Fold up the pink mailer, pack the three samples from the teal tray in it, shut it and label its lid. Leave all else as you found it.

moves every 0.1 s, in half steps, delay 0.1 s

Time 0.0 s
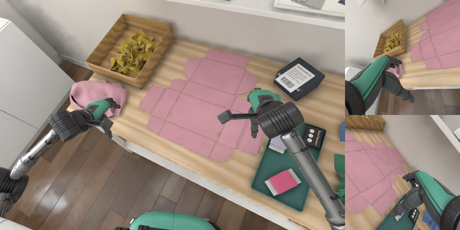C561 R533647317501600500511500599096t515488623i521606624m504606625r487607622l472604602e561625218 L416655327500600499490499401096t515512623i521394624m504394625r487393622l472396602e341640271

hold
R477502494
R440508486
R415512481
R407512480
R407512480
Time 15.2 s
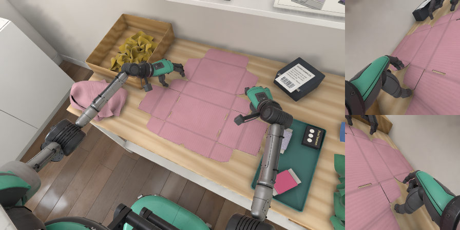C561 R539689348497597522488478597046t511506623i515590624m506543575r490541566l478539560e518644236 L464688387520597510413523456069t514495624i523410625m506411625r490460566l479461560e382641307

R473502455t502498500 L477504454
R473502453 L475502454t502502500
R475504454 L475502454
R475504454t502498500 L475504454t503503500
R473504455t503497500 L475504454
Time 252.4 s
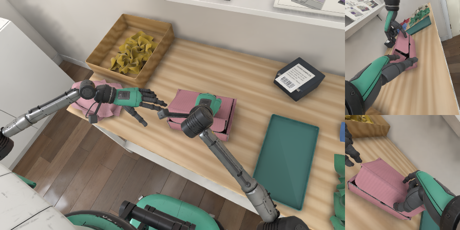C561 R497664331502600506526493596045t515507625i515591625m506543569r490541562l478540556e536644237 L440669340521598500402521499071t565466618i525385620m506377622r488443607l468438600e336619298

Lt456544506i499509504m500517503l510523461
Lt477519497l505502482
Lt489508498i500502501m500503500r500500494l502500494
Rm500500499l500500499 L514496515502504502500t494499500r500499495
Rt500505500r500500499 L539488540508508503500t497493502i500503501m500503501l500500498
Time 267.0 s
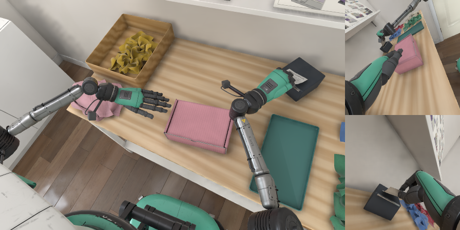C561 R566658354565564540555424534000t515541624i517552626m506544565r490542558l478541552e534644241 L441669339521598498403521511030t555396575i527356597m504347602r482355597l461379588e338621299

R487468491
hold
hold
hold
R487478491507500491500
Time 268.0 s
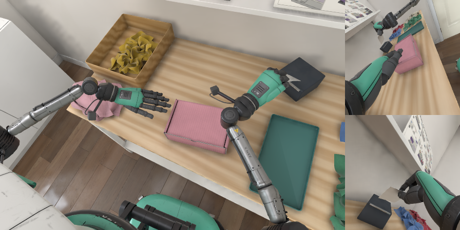C561 R555645346566553553542415533000t515541624i517552626m506545565r490542558l478541552e540644228 L441669339521598498403521511030t555396575i527356597m504347602r482355597l461379588e338621299

R442502444508464495500
R442504444508464495500
R442502446507462493500
R442502446507462493500
R442502448508464495500
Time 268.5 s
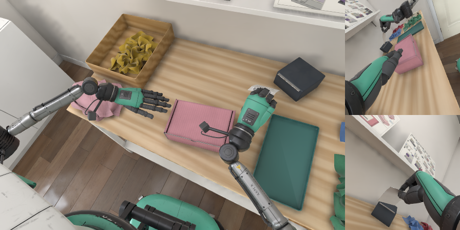C561 R539645333547546575525411538000t515541624i517552626m506545565r490542558l478541552e549637209 L441669339521598497403521511030t555396575i527356597m504347602r482355597l461379588e338621299

R440504450506466495500t502506498r500501499e525456451
R435506459506472495500
R430508467504480498500
R421512478 L500500500
R416512487
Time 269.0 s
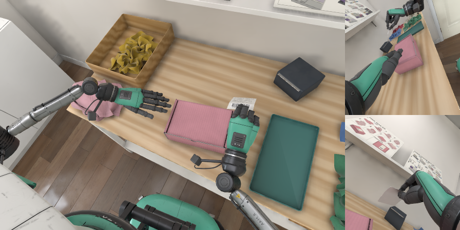C561 R522646322530541586513409539000t515541624i517552626m506545565r490542557l478541552e550634202 L441669339521598498403521511030t555396575i527356597m504347602r482355597l461379588e338621299

R413512491
R413512491
R413512491e458552523
R419512491e460544522
R449506493
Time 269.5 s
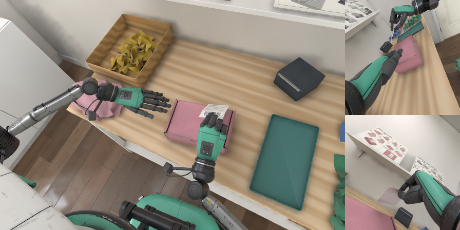C561 R499650320530541586513409539000t515541624i517552626m506545565r490542557l478541552e540648207 L441669339521598498403521511030t555396575i527356597m504347602r482355597l461379588e339621299

R482504498
R498502500500498500500
hold
R500500500 L502500500
R500512502505502506500 L514504502500502500500
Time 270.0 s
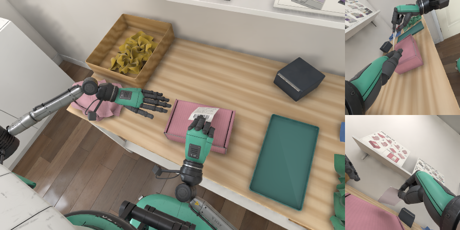C561 R494651319529541587513409539000t515541624i517552626m506545565r490542557l478541552e539649208 L441669339521598498403521511030t555396575i527356597m504347602r482355597l461379588e339621299

R502526504509504511500 L529506507500504500500
R502534504513506513500 L537508510500504502500
R502534504513506513500 L539510510500504502500
R502532502511506511500 L539510508500504500500
R500530500509506509500 L537508508500506498500
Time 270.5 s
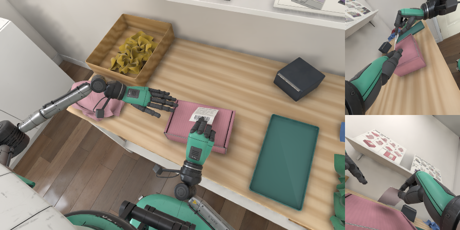C561 R495657320529535589523407530000t515541624i517552626m506545565r490542557l478541552e533654208 L449671341520598496403520514030t555396575i527356597m504347602r482355597l461379588e347625304

R497530494 L535508508
R497528490 L535508508502504500500
R497526488t503506498 L523504506
R497526490
R495524490 L500500500500500500500
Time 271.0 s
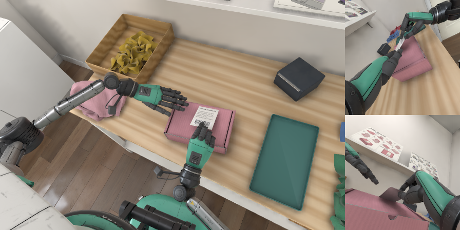C561 R494665318530533589526407526000t516541624i517552626m506545565r490542557l478541552e531656207 L457673343520598496404520517030t555396575i527356597m504347602r482355597l461379588e354627307

R495524489
hold
R500506496
hold
R500500500
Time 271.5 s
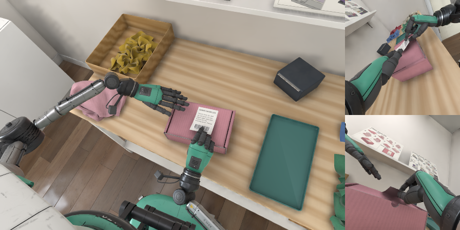C561 R494669316530533589526407526000t516541624i517552626m506545565r490542557l478541552e530656207 L457673343520598496404521517030t555396575i527356597m504347602r482355597l461379588e354627307

hold
hold
L498498498
R502498500
hold
hold
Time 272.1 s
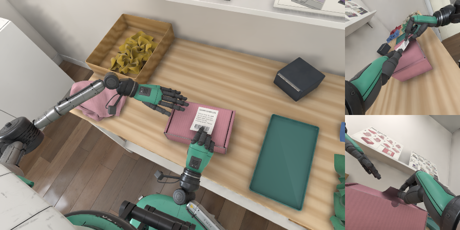C561 R494669316530534589526407526000t516541624i517552626m506545565r490542557l478541552e530656207 L456673343520598496404521517030t555396575i527356597m504347602r482355597l461379588e354627307

hold
L523504493e513500509
L547510485e530504513
L560512481
L561510483
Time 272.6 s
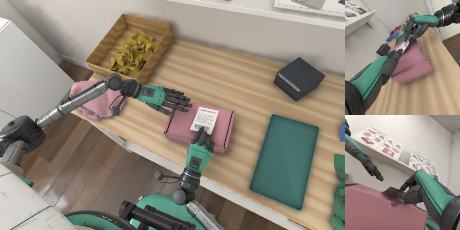C561 R494669316530534589526407526000t516541624i517552626m506545565r490542557l478541552e530656207 L462675341520598496404520517030t555396575i527356597m504347602r482355597l461379588e359628309

L559512484
L553516484
L537522490
L519528494
L508534497
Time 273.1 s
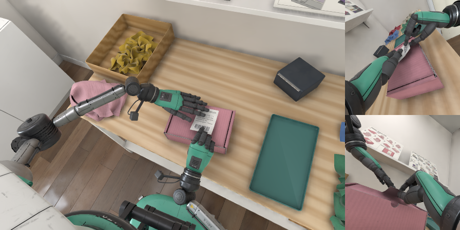C561 R494669316530534589526407526000t516541624i517552626m506545565r490542557l478541552e530656207 L475679337520598496404520517030t555396575i527356597m504347602r482355597l461379588e368632310

L502536498
L498538500
L498536500i500499499m500500499
L498530500m499501501
Lm499503504
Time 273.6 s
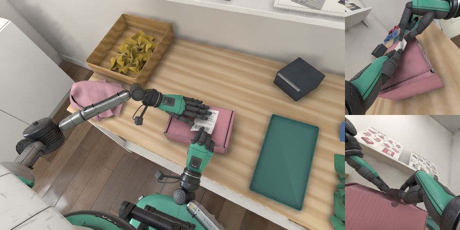C561 R494669317530534589526407526000t516540624i517551625m506545565r490542557l478541552e530656207 L476686337523597496404523517034t556396574i527353592m505342596r482352594l461379588e369635308

Lm499506508
R500498500 L500516498t499499500i500504504m499505506r500504505
Rt502505498i500495498 Li500504505m499508509l499498496
R500496500t501502500i500498500 Lt498499500i500505505r500505506l499498497
R502494502t500499500i500501500 Lt499500500i500506506m499507508r500506507
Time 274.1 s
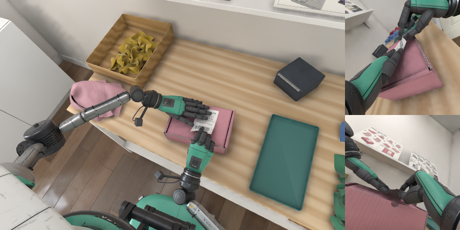C561 R494669317530534589526407526000t516540624i517551625m506545565r490542557l478541552e530656207 L476687337525597496405525517034t557396574i527353592m505342596r482352594l461379588e368636307

R502494502t500499500i500502500 Li500506507r500506507
R502496502t500501500i501500500 Li500505506m498507508r500507507
R502496502t500501499i500501500 Lt497499501i500505506m498507509r500507508
R502494500t500499499i500503500 Li500506506m498507509r500507508
R499494488t500492499i499510500m500499503r500500502l500499502 Li500506507m499508510
